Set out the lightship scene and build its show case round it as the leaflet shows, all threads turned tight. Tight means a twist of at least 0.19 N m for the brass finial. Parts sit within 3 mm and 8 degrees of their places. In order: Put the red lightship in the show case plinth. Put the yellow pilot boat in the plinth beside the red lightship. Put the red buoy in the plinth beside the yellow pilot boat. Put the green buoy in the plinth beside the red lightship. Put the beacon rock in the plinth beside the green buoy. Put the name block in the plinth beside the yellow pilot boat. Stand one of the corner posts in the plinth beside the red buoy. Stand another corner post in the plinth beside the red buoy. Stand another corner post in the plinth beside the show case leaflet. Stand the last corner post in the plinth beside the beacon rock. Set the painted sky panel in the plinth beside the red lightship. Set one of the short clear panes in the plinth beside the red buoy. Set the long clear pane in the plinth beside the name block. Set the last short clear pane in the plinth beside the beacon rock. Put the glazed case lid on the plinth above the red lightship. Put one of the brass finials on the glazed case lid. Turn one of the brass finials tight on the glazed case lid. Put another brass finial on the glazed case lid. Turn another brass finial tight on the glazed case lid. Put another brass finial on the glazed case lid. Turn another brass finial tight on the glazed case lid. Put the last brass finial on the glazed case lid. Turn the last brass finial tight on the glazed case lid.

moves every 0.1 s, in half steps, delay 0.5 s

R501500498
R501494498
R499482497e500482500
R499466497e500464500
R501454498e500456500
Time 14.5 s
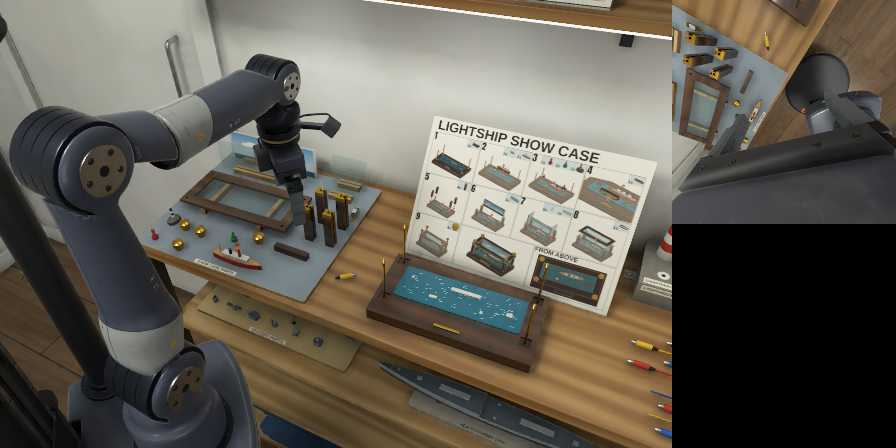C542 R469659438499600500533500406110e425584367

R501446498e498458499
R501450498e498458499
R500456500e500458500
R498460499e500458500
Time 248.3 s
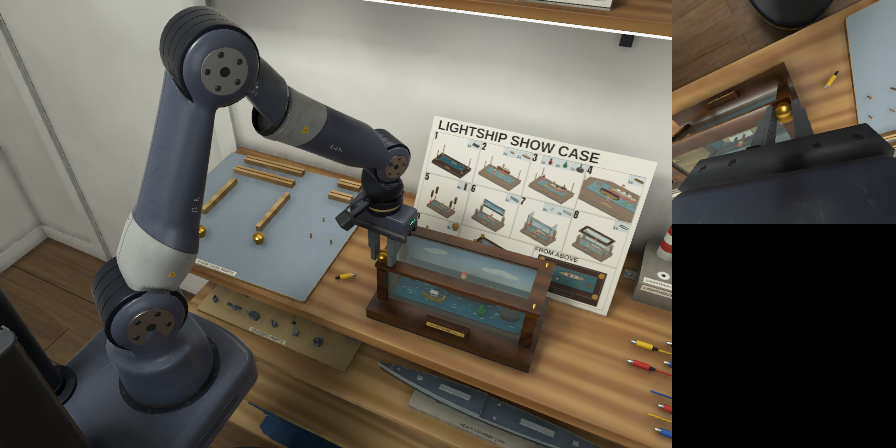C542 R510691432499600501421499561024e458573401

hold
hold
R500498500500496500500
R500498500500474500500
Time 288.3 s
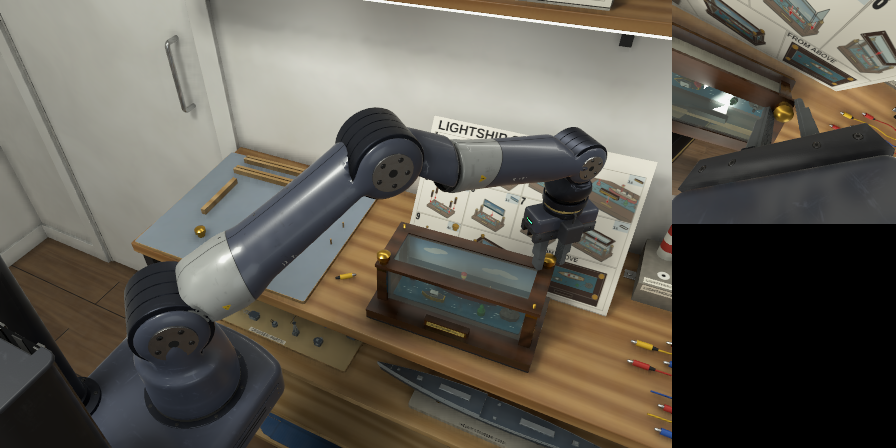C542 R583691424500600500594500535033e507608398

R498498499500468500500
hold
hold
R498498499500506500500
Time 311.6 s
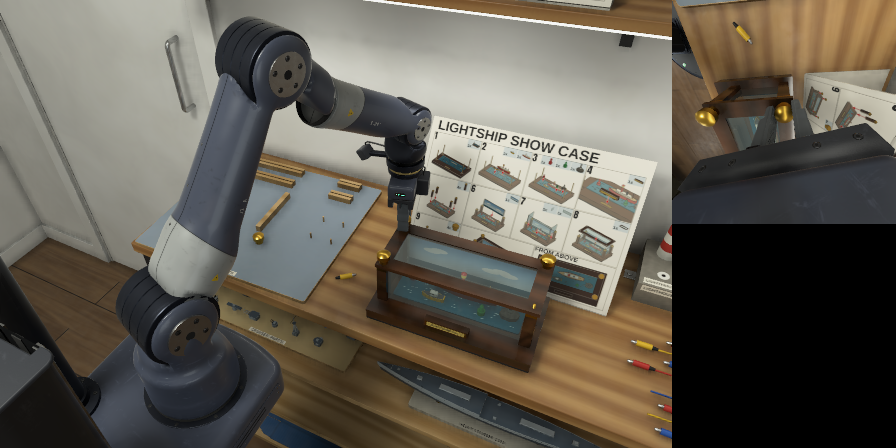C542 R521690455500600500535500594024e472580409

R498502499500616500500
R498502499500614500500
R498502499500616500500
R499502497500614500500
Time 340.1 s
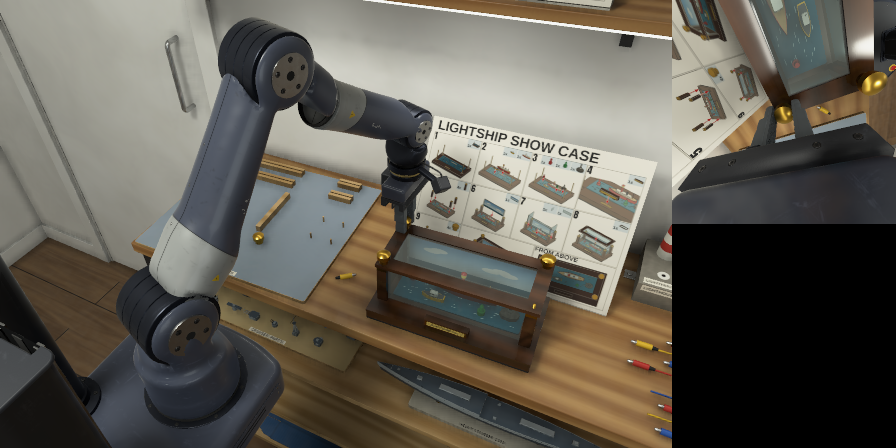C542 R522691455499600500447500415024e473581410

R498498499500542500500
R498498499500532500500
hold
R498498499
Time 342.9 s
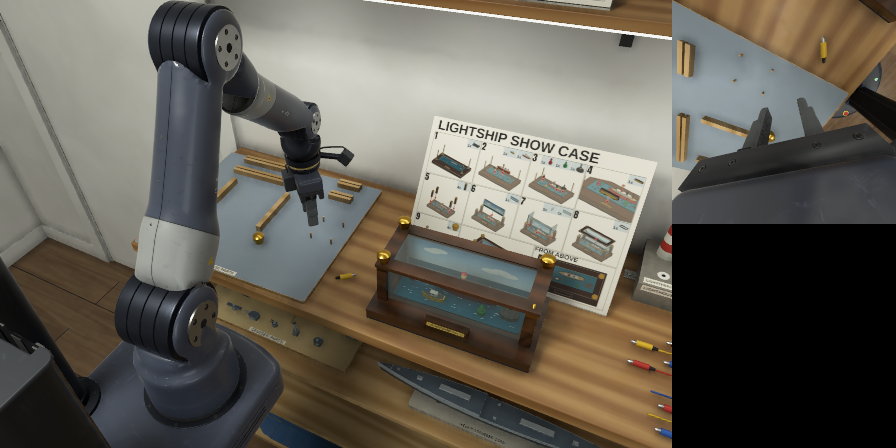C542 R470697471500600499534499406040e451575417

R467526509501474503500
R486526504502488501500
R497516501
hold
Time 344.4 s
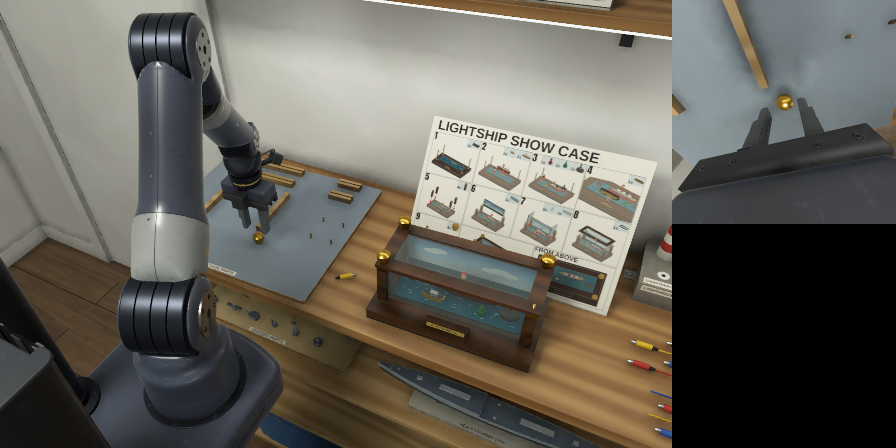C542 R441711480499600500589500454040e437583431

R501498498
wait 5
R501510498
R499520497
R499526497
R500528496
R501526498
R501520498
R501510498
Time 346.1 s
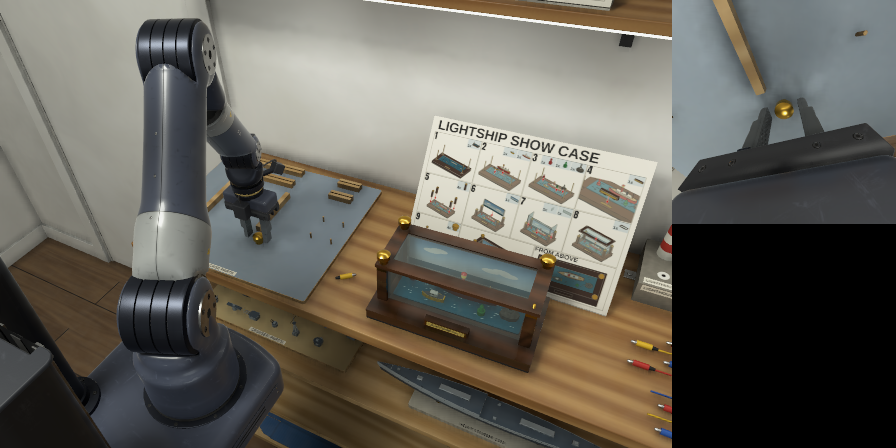C542 R441718480499600500589500454040e438587435

hold
hold
hold
hold
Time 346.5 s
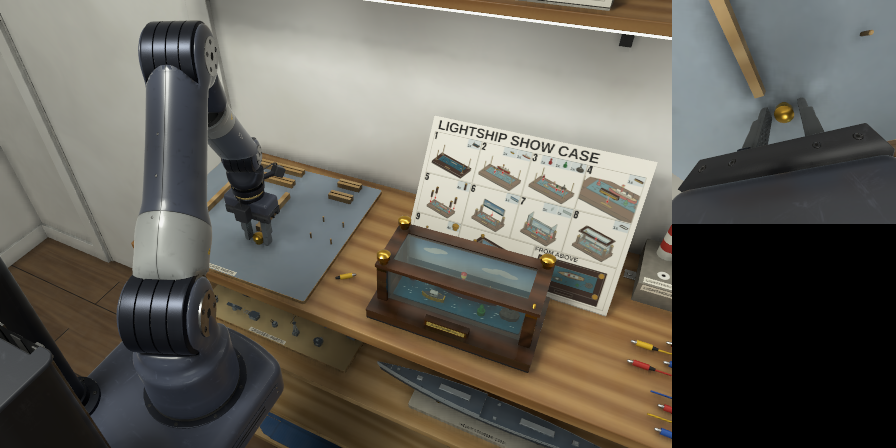C542 R442719480499600500589500454040e438588436

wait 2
R499484497
R499464497
R501436498
R501414498
R501398498
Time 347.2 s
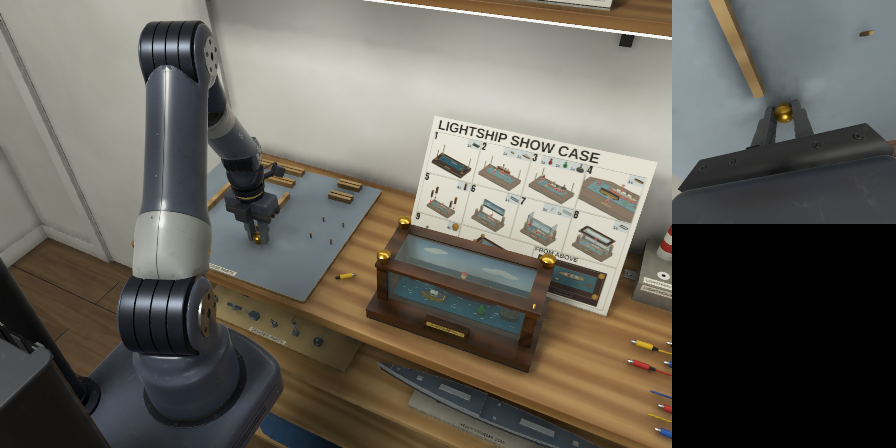C542 R442719480499600500589500454024e438588436

R505392496
R519392488500494500500
R536404477500486500500
R561434461500476500500
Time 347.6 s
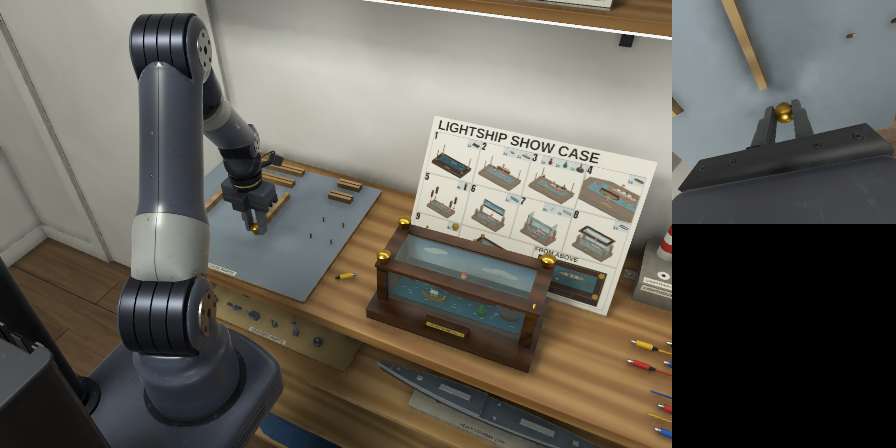C542 R441709480499600500589500454024e437584432

R582464448498468499500
R596486437498462499500
R600496433500458500500
R603500432501458498500
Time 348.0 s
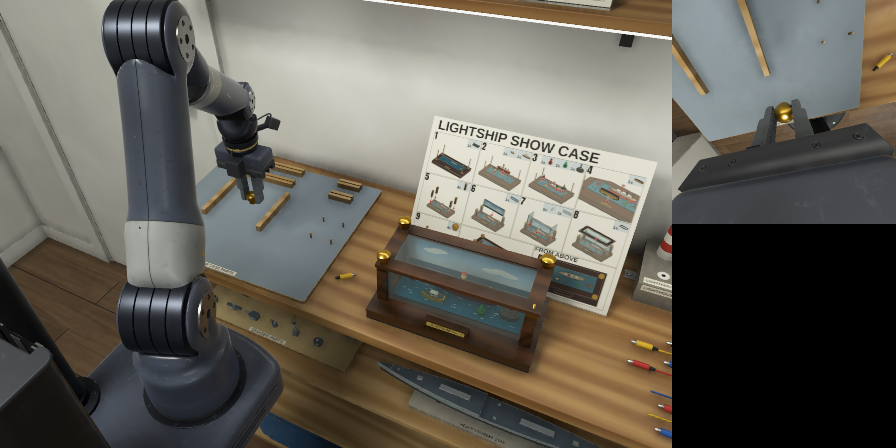C542 R444686478499600500590501457024e436573417

R602500434499458497500
R602500434498458499500
R602500434498458499500
R605500433499458497500
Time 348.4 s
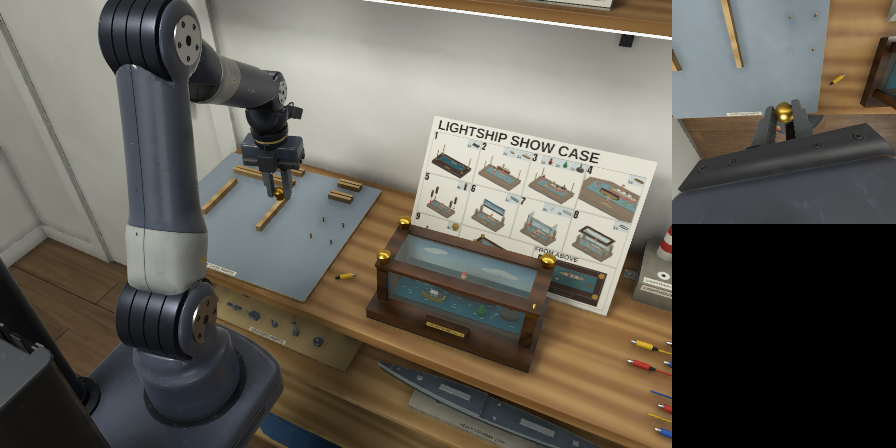C542 R462679467499600500598501482024e441568405

R604502435499458497500
R604502435498458499500
R602502434498458499500
R605500433501458498500
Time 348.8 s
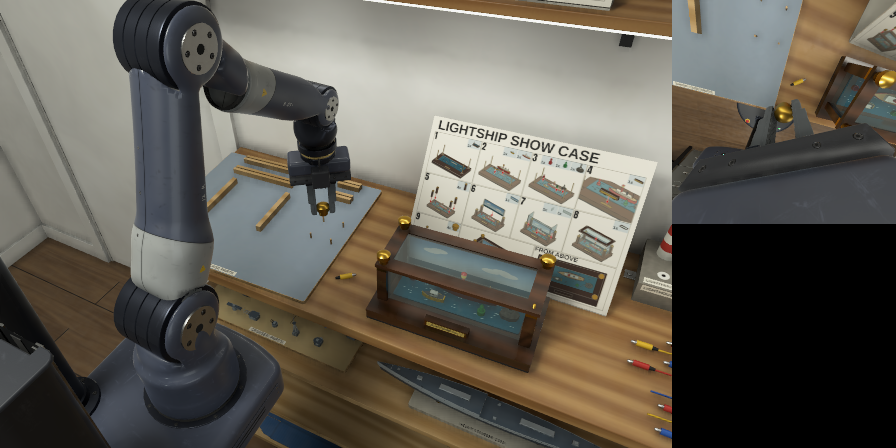C542 R485679453498600500599501513024e448567399

R602500434501458498500
R601500435498458499500
R604502435498458499500
R604502435498458499500
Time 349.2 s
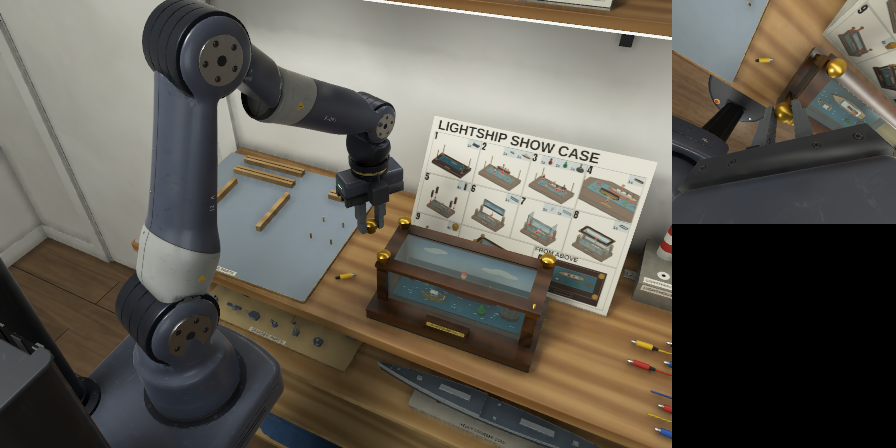C542 R507679439499600500590501544024e456568396

R602500434500458500500
R601500435501458498500
R601502435499458497500
R592502439498462499500
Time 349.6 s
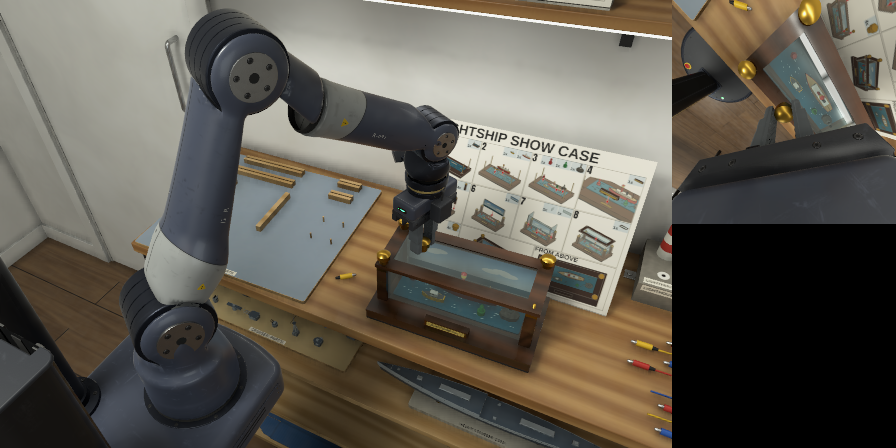C542 R530679425499600500571501570024e467571393

R581502447500466500500
R563514458501474498500
R545526470499482497500
R524532486498490499500
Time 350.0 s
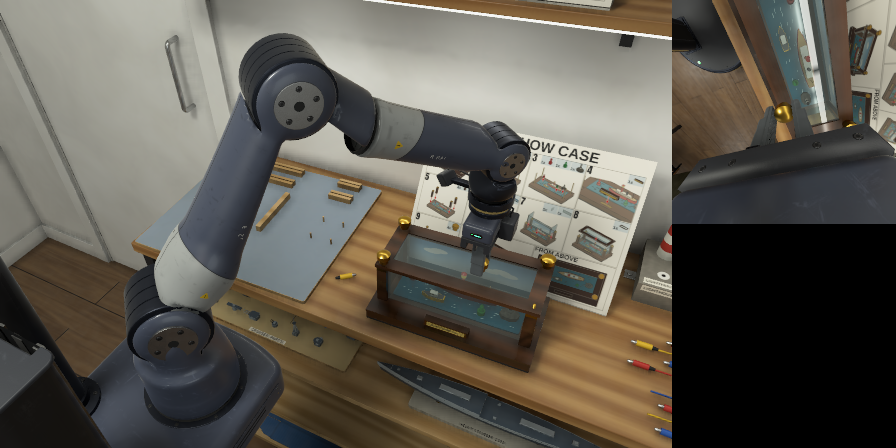C542 R552679411499600501546500589024e481578389

R507530495500496500500
R498518499
hold
R497498501
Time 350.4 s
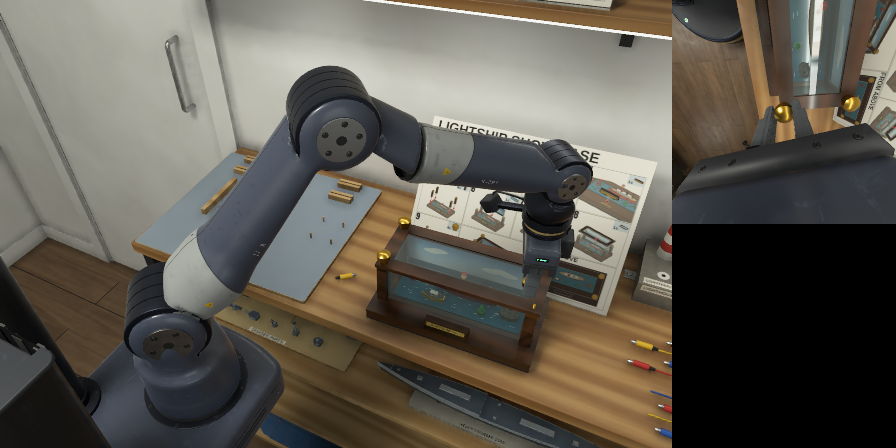C542 R569682401499600500524500597024e493587385

hold
hold
hold
R497498501
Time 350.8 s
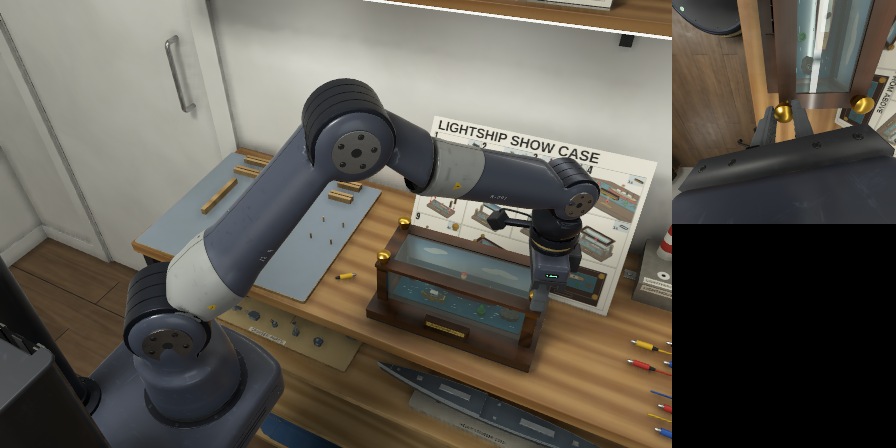C542 R571687400499600500521500598024e497591385

R496498502
hold
hold
hold
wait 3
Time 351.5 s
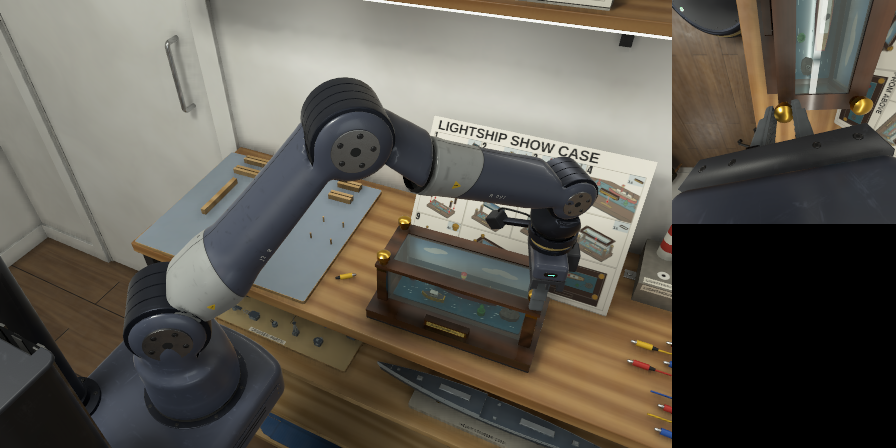C542 R571687400499600500521500598024e497591385

R500506500
R501512503
R501514503
R500512500
hold
R497502498
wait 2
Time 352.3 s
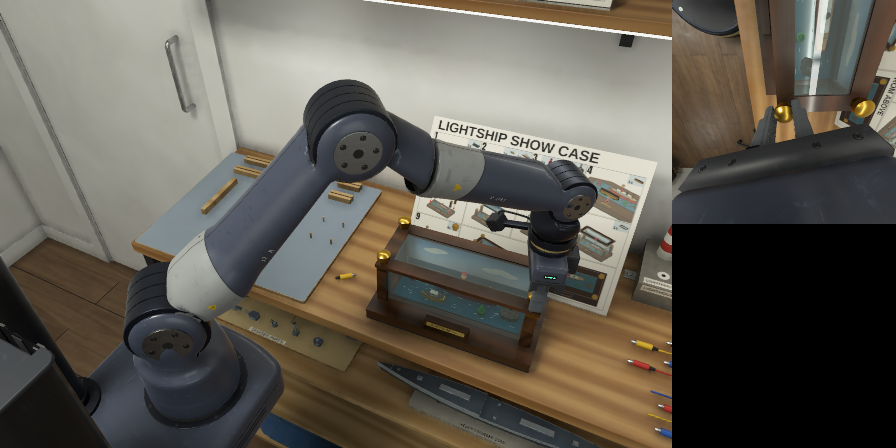C542 R571689401499600500521500598024e498591385

R497502498500524500500
R497502498500554500500
R497502498500582500500
R497502498500604500500
R498502499500614500500
R498502499500616500500
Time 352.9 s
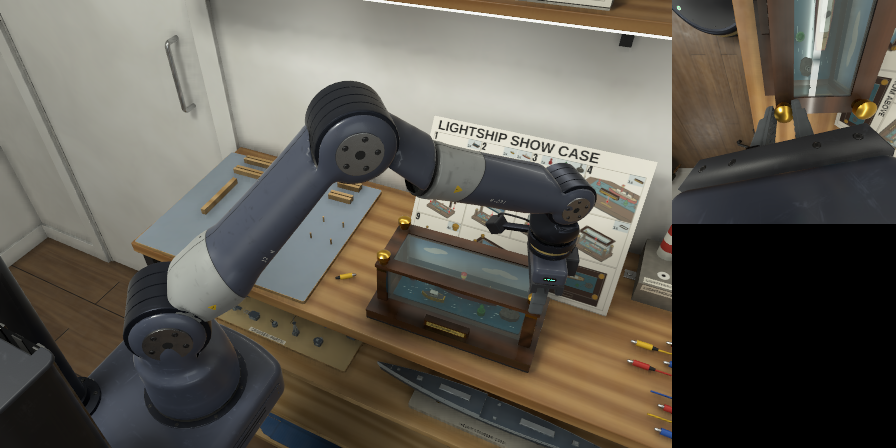C542 R571690401499600500521500598024e498592385

R497502498500616500500
R497502498500614500500
R497502498500616500500
R497502498500616500500
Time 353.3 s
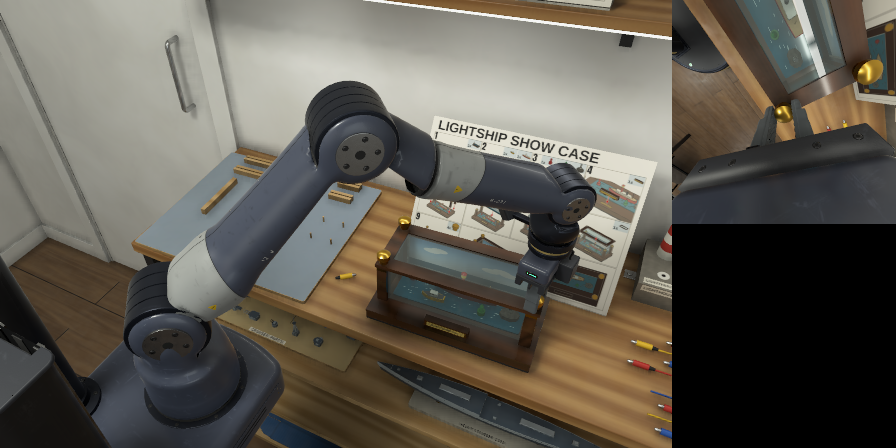C542 R571690401499600500571500571024e498592385

R497500498500616500500
R497500498500618500500
R497500498500614500500
R497500498500616500500
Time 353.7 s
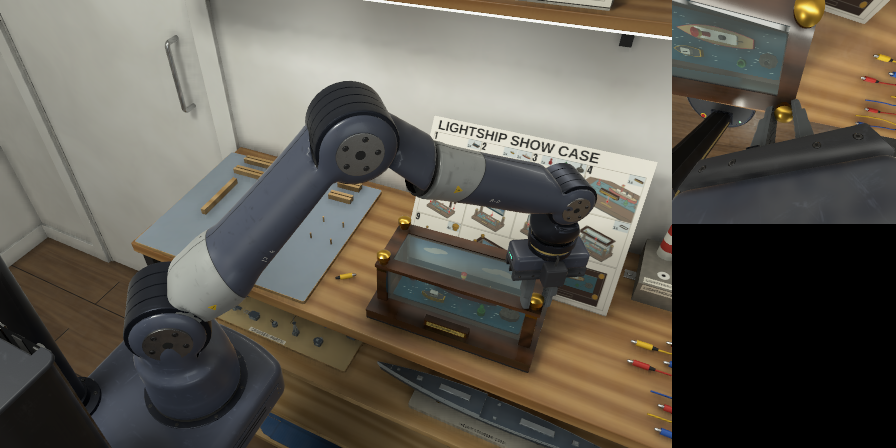C542 R571690401500600501600500503024e498592385

R497500498500616500500
R497500498502616501500
R497500498502616501500
R497500498500616500500
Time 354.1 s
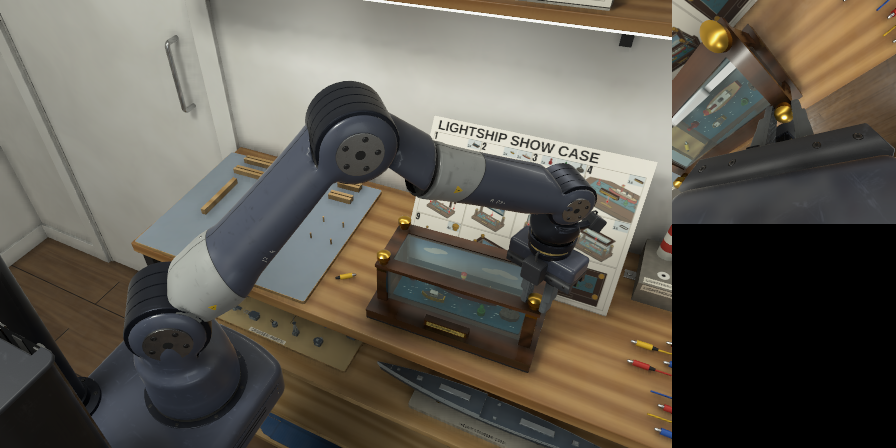C542 R571690401500600501558501419024e498592385

R497500498500614500500
R497500498500614500500
R497500498500614500500
R497500498500614500500
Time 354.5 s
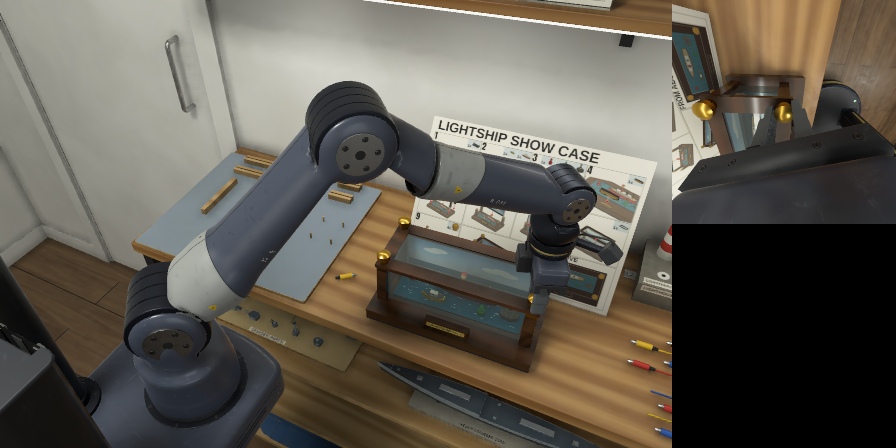C542 R571690401500600501475501403024e498592385

R497500498500614500500
R497500498500612500500
R496500500500614500500
R496500500500610500500
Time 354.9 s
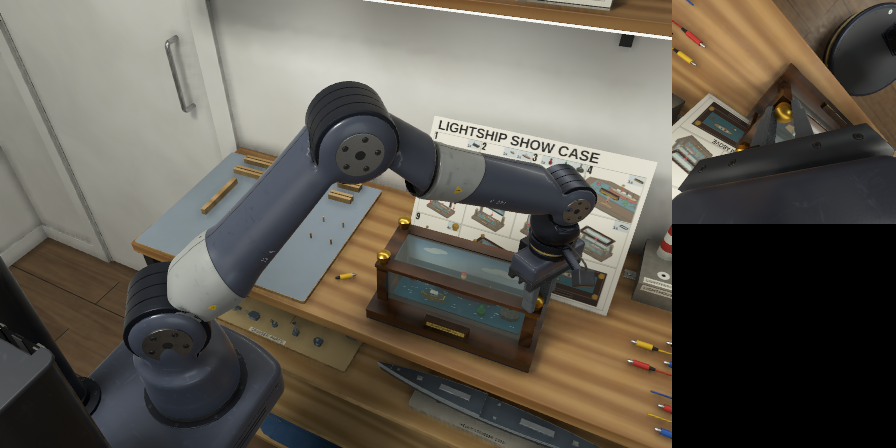C542 R571690401500600501410500457024e498592385

R497500498500588500500
R497500498500560500500
R497500498500532500500
hold
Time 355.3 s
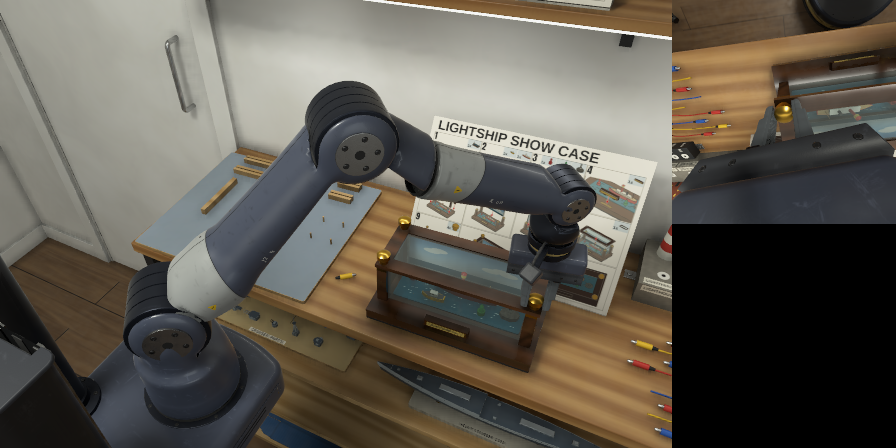C542 R571690401500600500405500531024e498592385

hold
R497500498500500500510
R497500498500500500509
hold
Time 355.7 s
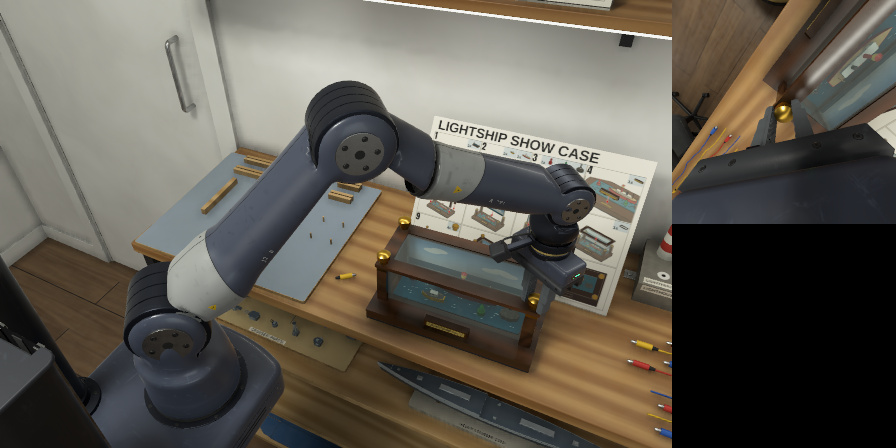C542 R571690401500600500453500588024e498592385

hold
R500498500500494500500
R500498500500474500500
R500498500500450500500
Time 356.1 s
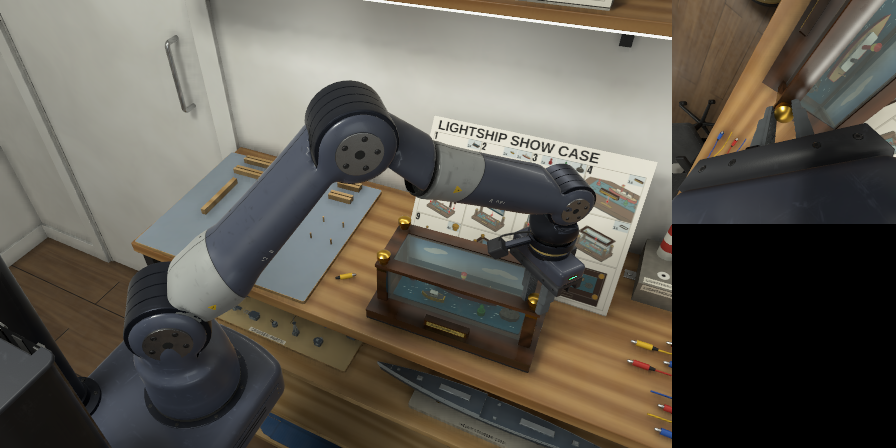C542 R571690400500600500458500591029e498592385

R497498501500420500500
R497498501500398500500
R498498499500388500500
R498498499500384500500
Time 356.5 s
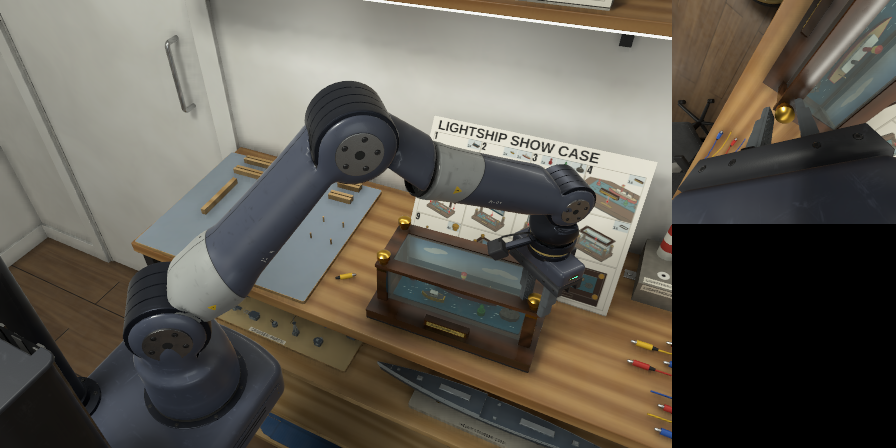C542 R571690400500600500454499589033e498592385

R498498499500384500500
R500498500500386500500
R500500500500384500500
R498500499500386500500
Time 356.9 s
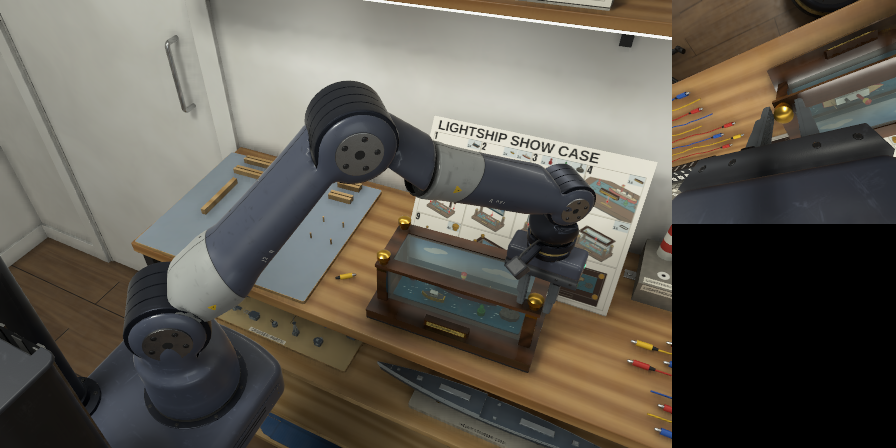C542 R571690401500600500415499553033e498592385

R498498499500386500500
R498498499500386500500
R498498499500386500500
R498498499499386502500
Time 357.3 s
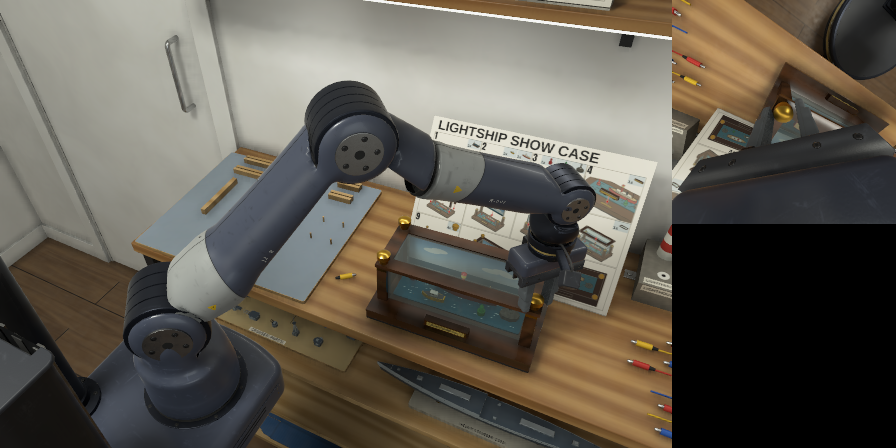C542 R571690401500600500409500458033e498592385

R497498501499386502500
R497500501500386500500
R498500499500386500500
R498498499500386500500
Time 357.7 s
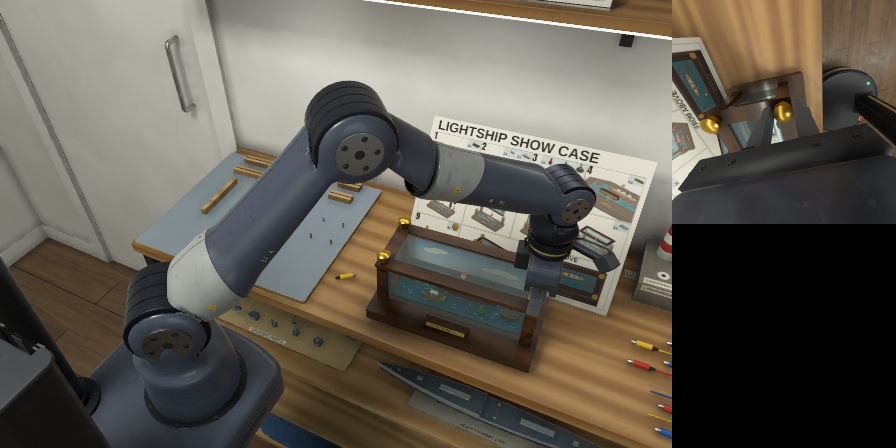C542 R571690400500600500473500404033e498592385

R498498499500384500500
R498498499500384500500
R498500499500384500500
R498500499500386500500
